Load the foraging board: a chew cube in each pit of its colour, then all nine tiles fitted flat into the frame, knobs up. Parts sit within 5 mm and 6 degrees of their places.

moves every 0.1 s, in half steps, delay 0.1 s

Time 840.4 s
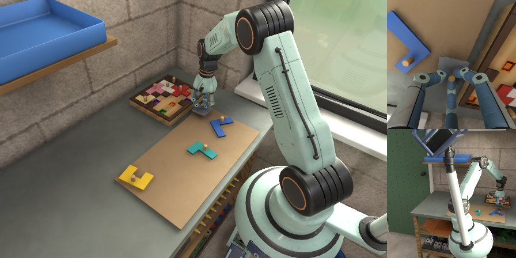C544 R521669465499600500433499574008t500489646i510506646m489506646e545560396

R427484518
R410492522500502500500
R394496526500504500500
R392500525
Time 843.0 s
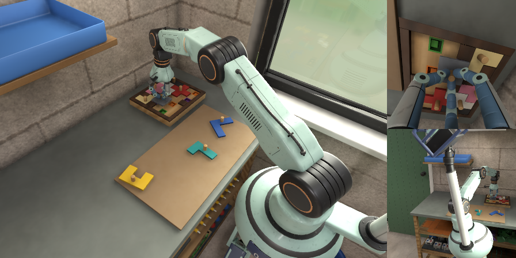C544 R479669475498600500438499578008t500489646i510506646m489506646e527586405

R498508501i480490487m519489487
R498506501
hold
hold
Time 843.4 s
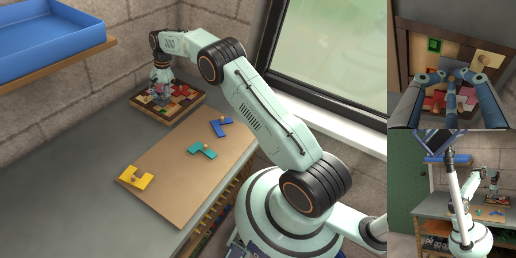C544 R479670475498600500438499578008t500489646i510506646m489506646e526587405

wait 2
R499500503t500511494i485492491m515492491
R499500503500498500500t500504498i495497497m505497497
Rt500499500i501501500m499500500
Rt500497500i503502500m497501500
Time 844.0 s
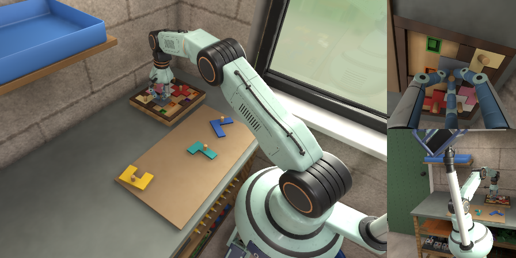C544 R479671475498600500437499578009t500488646i510506646m489507646e526588405

Rt500495500i504502500m496502500
hold
Rm498501500
hold
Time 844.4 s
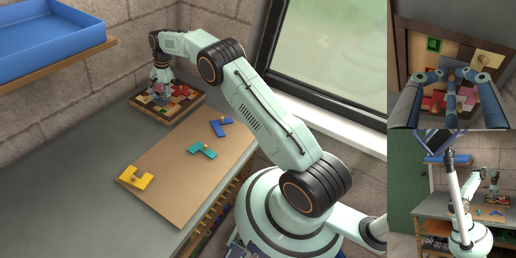C544 R479671475498600500437499578017t500484646i514508646m485508646e526588405

R500498500t500499500i501500500
R501486497500502500500
R503474490t500495500i505502500m496503500
R505470470
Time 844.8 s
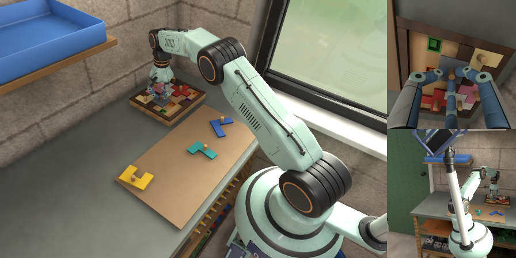C544 R479668475498600500438499578020t500482646i515509646m484509646e526587405

R509474445
R511484412500502500500
R511494386
R510500372499502498500
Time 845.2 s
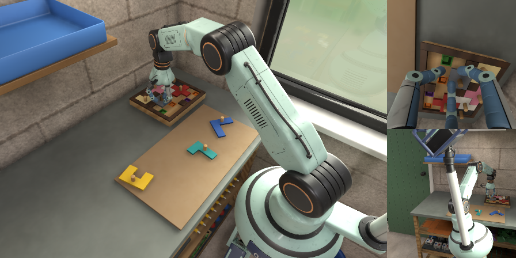C544 R481664460498600500438498579029t500478646i520511646m481511646e527573396

R509502363499502498500
R504504361499504498500
R498502363
R490502364497504499500
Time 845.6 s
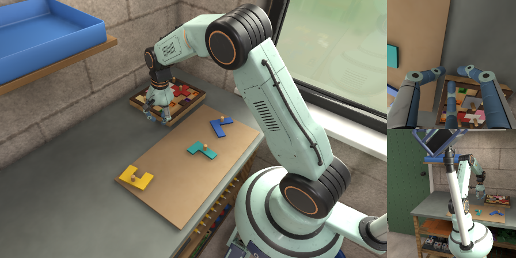C544 R481665431498600501440498580029t500478646i520511646m480512646e528557376

R482502365497504499500
R475504364
R469504366499502498500
R463504377499504498500
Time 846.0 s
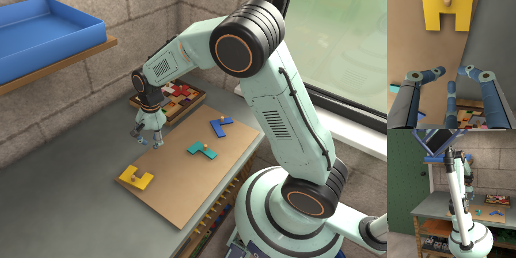C544 R477665401499600501442498581029t500478646i520511646m480512646e529550358

R459506389
R460508408
R466508429498502501500
R476512456
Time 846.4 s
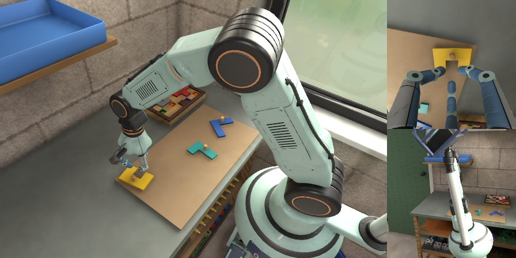C544 R468667379499600501443499582029t500478646i520511646m480512646e527549346

R487514477
R495512491
R497506499
hold
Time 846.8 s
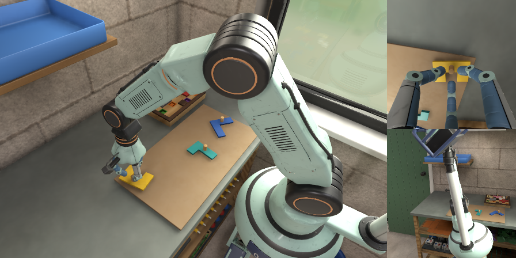C544 R465669374499600501444499583029t500478646i520511646m480512646e525551344

R501500502
hold
hold
R500510500499500498500
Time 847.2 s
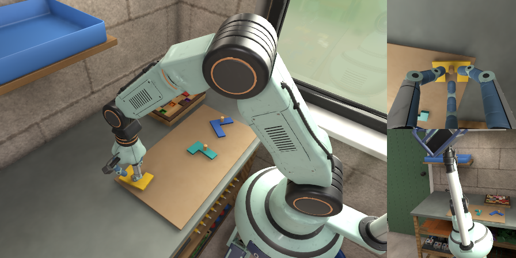C544 R465669374499600500444499583029t500478646i520511646m480512646e525551344

R501520502499500496500
R499526503t500504499i495497498m505497498
R501526502t500504500i496498500m504498500
R502516499t500504500
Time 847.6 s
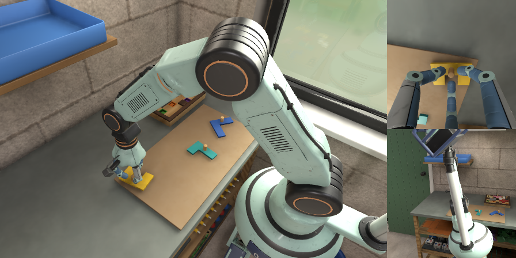C544 R465674375501600500444501583025t500479646i518510646m482510646e522553345

Rt500503501i498499501m502499501
Rt500504501i497498501m503498501
Rt500504500i496498500m504497500
Rt500505500i495498500m504497500
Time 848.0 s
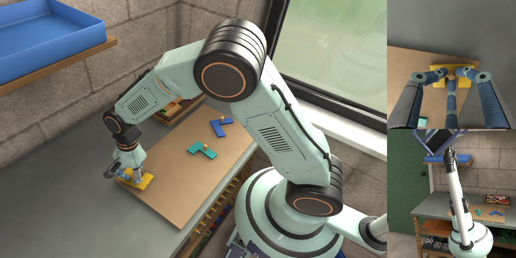C544 R466675374501600500444501583018t500484647i515508647m485509647e521554345

Rt500506500i495497500m505497500
Ri495497500m505497500
Rt500503498i496497498m504498498
Rt500509495i488493493m511494493
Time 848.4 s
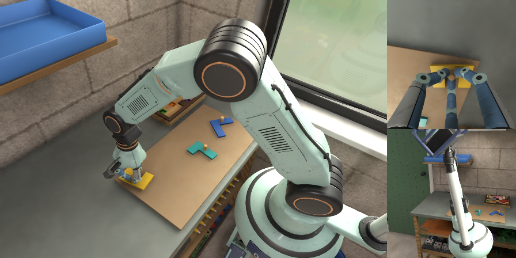C544 R466675374501600500444501583011t500488648i512507648m488507648e521554345

Rt500514491i481489487m518490487
Rt500516490i479488485m520489486
R500498500t500516491
R500488504t500510495i486492491m513493492
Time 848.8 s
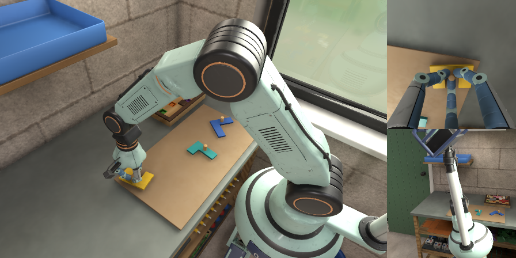C544 R466675374501600500444501583008t500489646i511506647m490506646e521554345

R503478514
R515476537500492500500
R525478565500484500500
R536482593500474500500
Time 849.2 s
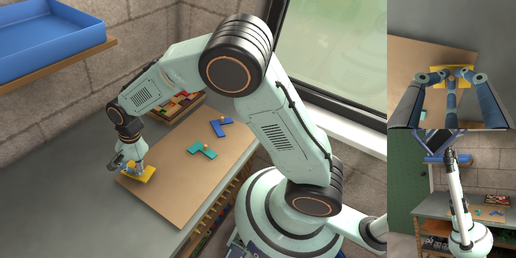C544 R468671380501600500440501580009t500488646i511506647m490506646e523552346

R544484614500466500500
R548486623500458500500t500511494i485491490m514492491
R549488625500452500500t500513493i483490488m516491489
R549488625500446500500t500514492i481489487m518490488
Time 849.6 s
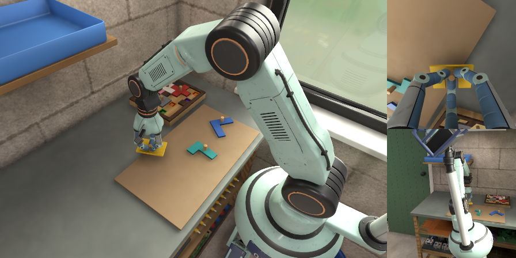C544 R478667405500600499421501561008t500488646i511506646m490506646e527551357

R550490624500444500500t500515492i480489487m519489488
R549492625503444501500
R549494627503442501500
R549496625503442501500
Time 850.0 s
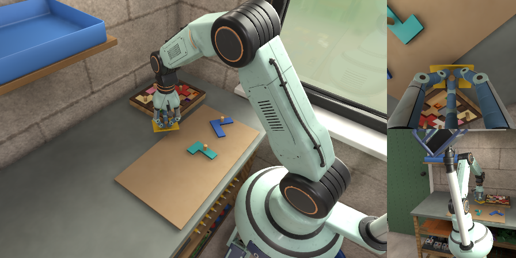C544 R489665432500600499403500523008t500489646i511506646m490506646e531554373

R549496627502444499500
R549496625502448499500
R547498626503450501500
R545502620503456501500
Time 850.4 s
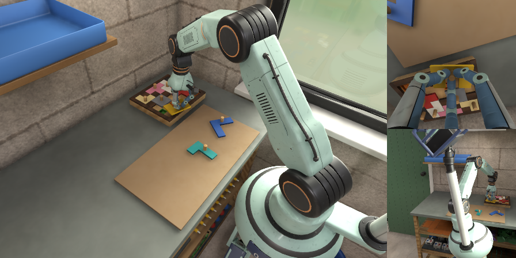C544 R500664460500600499402500483008t500489646i511506646m490506646e535561390

R543504610502464499500
R536506591502476499500
R527506569503486501500
R517510545t500512494i483490489m516491490
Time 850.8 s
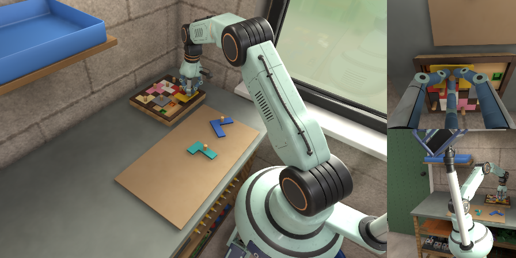C544 R509665482500600500408500460008t500489646i511506646m490506646e540573405

R510514526500498500500t500511495i485491491m514492492
R502512512t500510495i486491491m513493492
R499506503502500499500
R500504500
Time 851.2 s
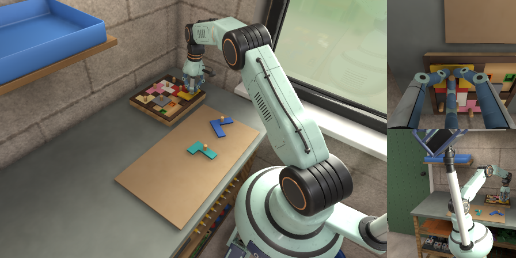C544 R511667487500600500409500458009t500488646i511506646m490506646e542579410

hold
R500502500
hold
hold
hold
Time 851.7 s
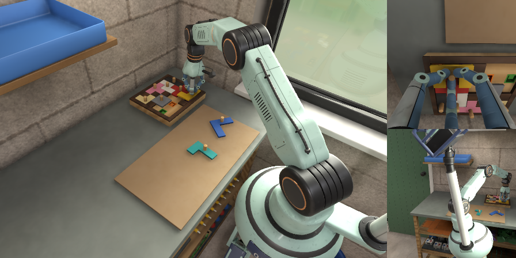C544 R511668487500600501409501458009t500488646i511506646m490506646e542578410

R500502500
hold
R498502501
hold
hold
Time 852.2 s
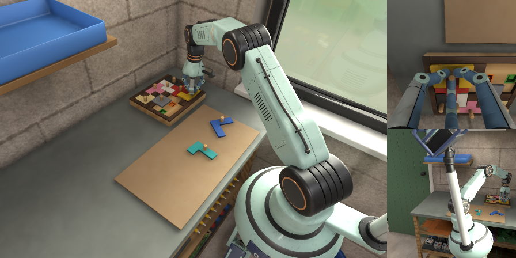C544 R511668487500600501409501458009t500488646i511506646m490506646e541579410

hold
hold
R500500500500504500500
R500502500
R502506499502502499500
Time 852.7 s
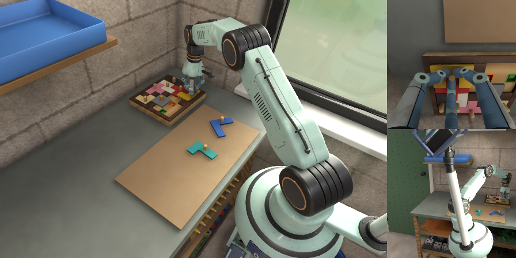C544 R511668487500600501408501460009t500488646i511506646m490506646e541579410

R502510499
R499510498
R498510501t500513494i483491490m514492492
R498510501t500515492i481490488m515492491
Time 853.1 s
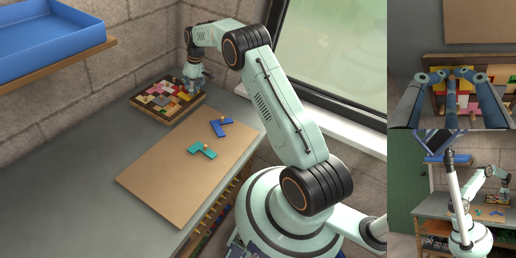C544 R512669487501600502408501460008t500488646i512506646m490505645e541579410

R498510501t500516491i479490486m516491490
hold
hold
R498506501
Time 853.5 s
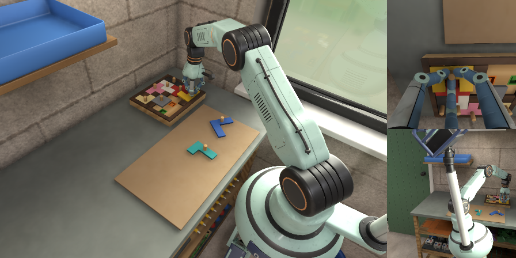C544 R512670487501600502408501460008t500488646i512505646m491505644e541579410

R500502500498502501500
R499498498498504501500
hold
R500500500t501515492i481490488m515492492
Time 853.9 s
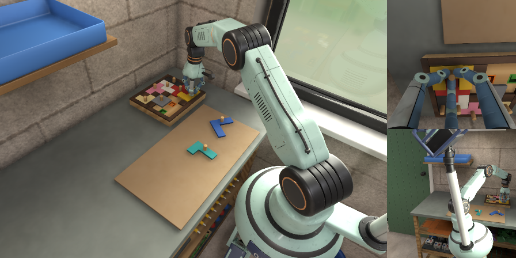C544 R511670487500600501408500462008t500488646i511506646m490505645e541578410

R498502501495500493500t501511494i485492491m511494494
R497504503490500485500t501511494
R493508505486500482500t501511494
R493510505486500482500t501513493i483491489m513492492
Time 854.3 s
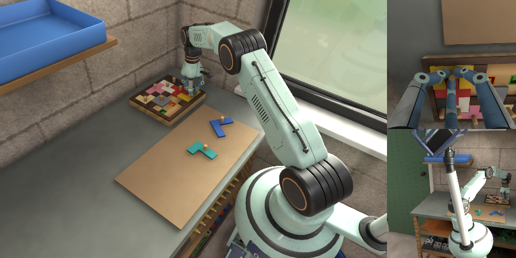C544 R511670487507600496408505462008t500488646i511506646m490506646e540583412

R497506503490500487500t501514493i482490489m514492492
Rt501515492i480489487m515491491
Rt501516491i479489486m516491490
Rt501516491
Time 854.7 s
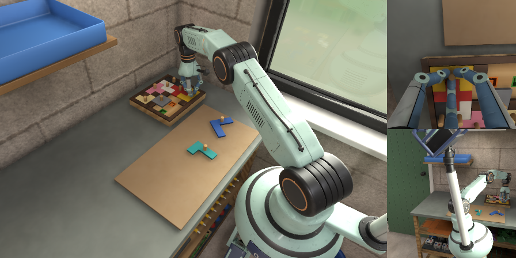C544 R511671487515598490408510461008t500488646i511506646m490505645e538594416

Rt501516491
hold
R502502499t501514492i482490488m513492492
Rt500506497i492496496m506497497
Rt500499500i501500500m499500500
Rt500497500i502501500m498501500
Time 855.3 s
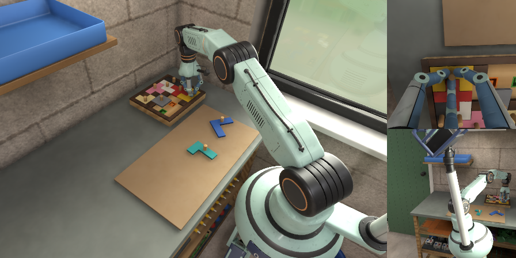C544 R511671487515598491408510461009t500488646i512506646m490506645e538594416

Rt500496500i504502500m496502500
hold
Rt500498500
Rt500498500i501501500
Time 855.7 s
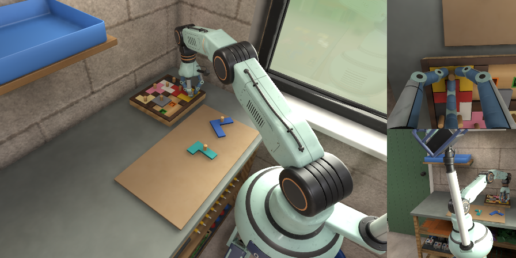C544 R511671487515598490408510461017t500483646i516508647m486508645e538594416

Rm498501501
R500488500i500501500
R499476498t500496500i503502500m496503501
R501468487t500495500i503503500m495503501
R505466468t500496500i503502500
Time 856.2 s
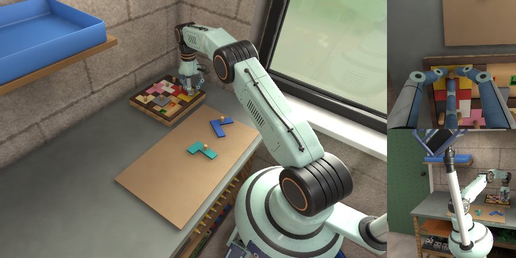C544 R511669487515598491408510461021t500481646i516509647m484509646e538592416

R511472440501502502500
R517486412504502505500
R523494388505502507500
R525498377505504507500
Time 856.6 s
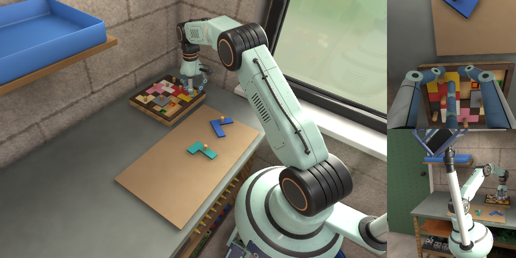C544 R513664475513599492408509462029t500478646i519511647m480511647e539574405

R526500374505504507500
R526502374503504507500
R528504373503506507500
R528506373503504507500
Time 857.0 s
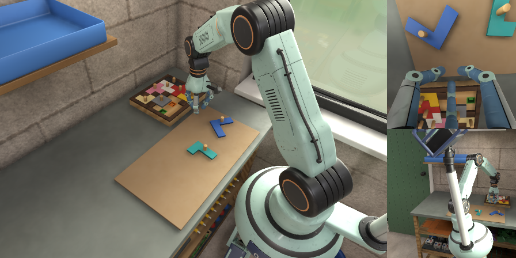C544 R518663448506600497407505465029t500478646i519511647m480511647e542553385

R525508381502504506500
R521510395502504506500
R519512411501502504500
R514514432
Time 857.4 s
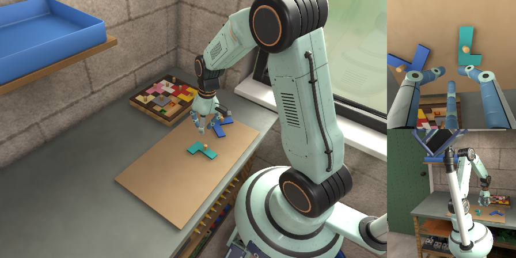C544 R523665420500600501405500468029t500478646i519511647m480511647e548541363

R509516456
R504518477
R503514490
R501508497
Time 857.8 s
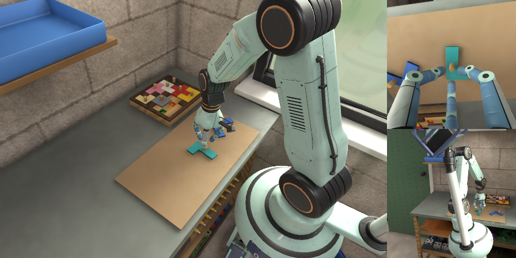C544 R524669412500600501405500468029t500478646i519511647m480511647e548540361

hold
hold
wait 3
R501498502
hold
